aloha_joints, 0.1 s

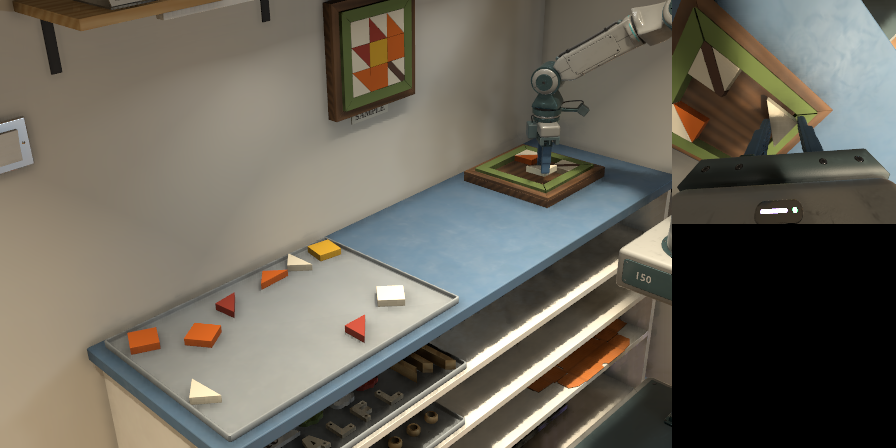R joints -36 -46 -126 102 -44 56 -27, -87 -488 79, 1 1 -100, 70 71 1, 38. Torso joints 443. Base. Camera 1620 627 918, -60 -67 -44, -73 68 -5
[-0.622, -0.810, -2.205, 1.787, -0.775, 0.977, -0.480, 0.34, 0.443, 0.000, 0.000, 0.000]

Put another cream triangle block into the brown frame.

[-0.622, -0.809, -2.204, 1.788, -0.777, 0.977, -0.478, 0.31, 0.443, 0.000, 0.000, 0.000]
